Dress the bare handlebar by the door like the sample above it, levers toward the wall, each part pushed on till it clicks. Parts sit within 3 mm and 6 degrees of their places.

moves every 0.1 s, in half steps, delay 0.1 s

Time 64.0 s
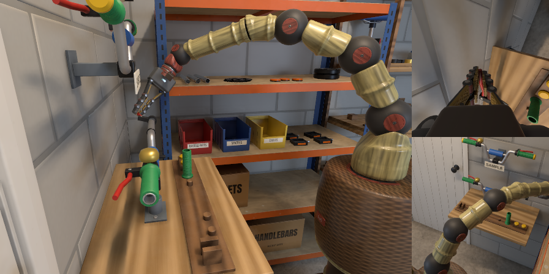C518 R435553486443574464570566526009e571478475

hold
hold
R502496496
R502496492500498500500
R502498487499498498500
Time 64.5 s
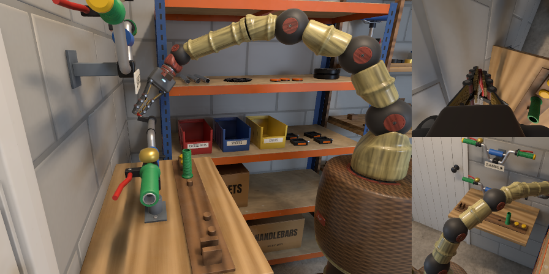C518 R435553486443574464570566526009e571478474

R502498487
R504498486
R505496485
R507494484
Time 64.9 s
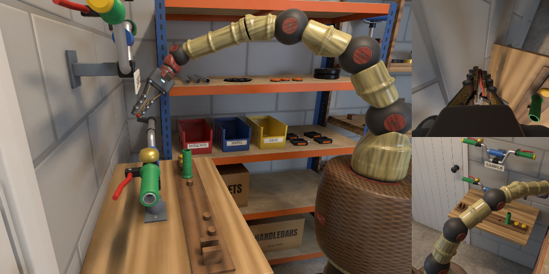C518 R435553483444574463571566526009e571478474

R505494485
R505496485
hold
hold
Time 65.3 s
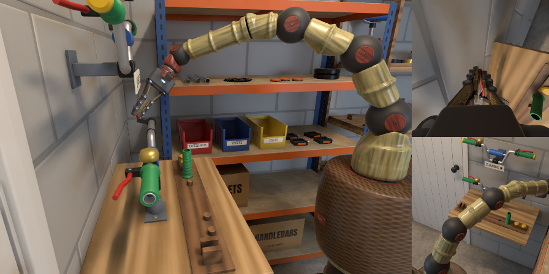C518 R436553481444574463571566526009e572477472

hold
hold
hold
R503494501
hold
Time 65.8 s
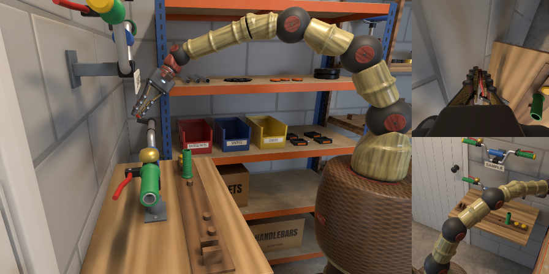C518 R436553481444574463571566526009e572477472

hold
hold
R505498481500500493500
R510502462502500487500
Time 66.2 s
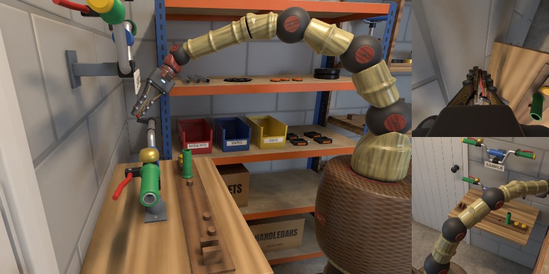C518 R436553481444575463571566526009e572477472

R511504443505500481500
R513506435506500478500
R514506434505498476500
R514506436503500477500
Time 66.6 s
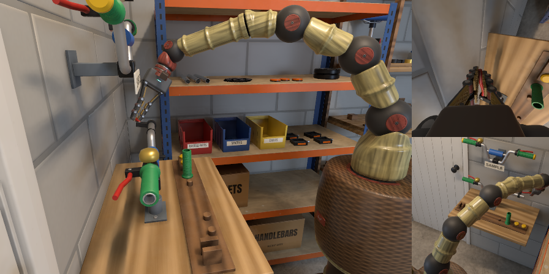C518 R437555470455582466579555528009e570477468

R514504436502500480500
R515502438502500487500
R514498445
R514496457
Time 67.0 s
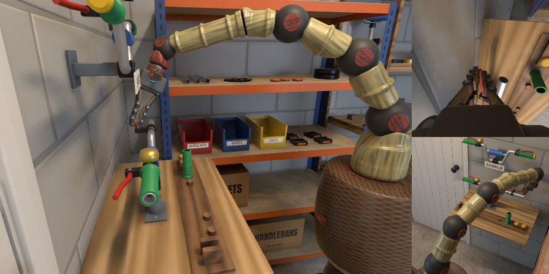C518 R439557458465588467585545529009e567477462

R516496468497498499500
R520496474495496499500
R525498471491496496500
R528496465491496496500
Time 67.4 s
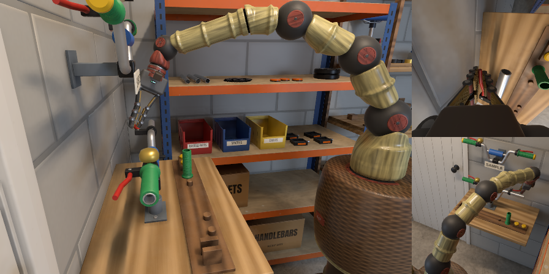C518 R440556454464587467584546529009e569475459

R530496464
hold
hold
hold
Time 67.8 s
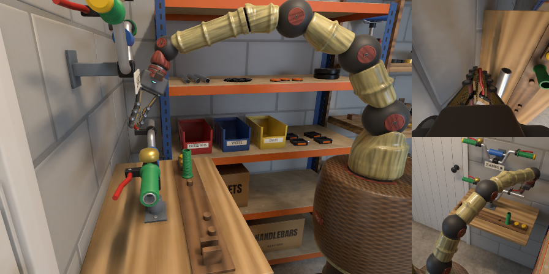C518 R441556453464587465583547529010e571473459

hold
hold
R513500490499498494515
R504500502501500495500
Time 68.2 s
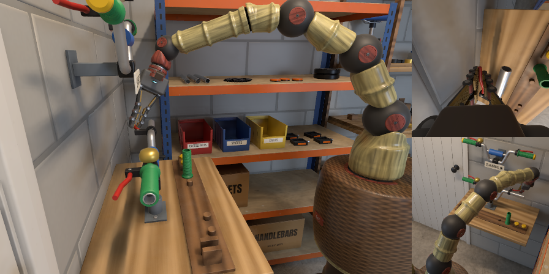C518 R441556453463587466583547529009e571473458

R501500506
hold
hold
hold
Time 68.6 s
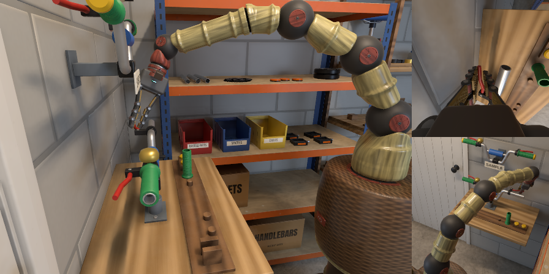C518 R442556452465588466584545530016e569475459

hold
hold
hold
hold
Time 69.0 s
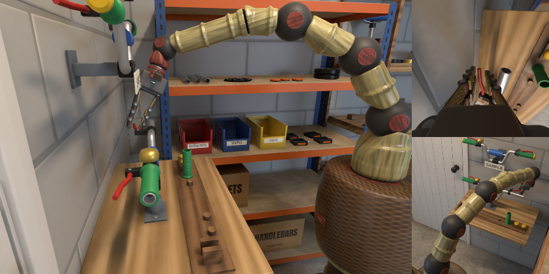C518 R441557453466588466585544529024e568476459

hold
hold
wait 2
R510482506500500500514
R519464509504500500500
